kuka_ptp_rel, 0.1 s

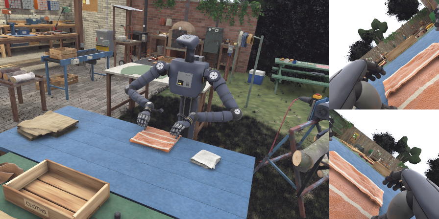R joints 31 46 -69 115 -35 -49 87, 549 -114 848, 65 17 -74, 72 19 67, 73, tips 15 3 124, 21 91 126, 4 91 125, -12 92 122, -28 92 108. L joints 33 46 -72 116 -35 -53 89, 546 115 848, 65 -15 -74, -72 17 -67, 73, tips 15 -3 125, 21 -91 126, 4 -91 125, -13 -92 122, -27 -92 108. Torso joints 669. Base. Camera 1919 585 1621, -86 -35 -38, -41 91 9

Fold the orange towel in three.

R: PTP_REL {A1 -0.82, A2 0.47, A3 0.02, A4 1.46, A5 -0.41, A6 -0.88, A7 -0.26}
R: GRIP(85.4)
L: PTP_REL {A1 -0.99, A2 0.63, A3 0.02, A4 1.62, A5 -0.62, A6 -0.89, A7 -0.17}
L: GRIP(85.0)
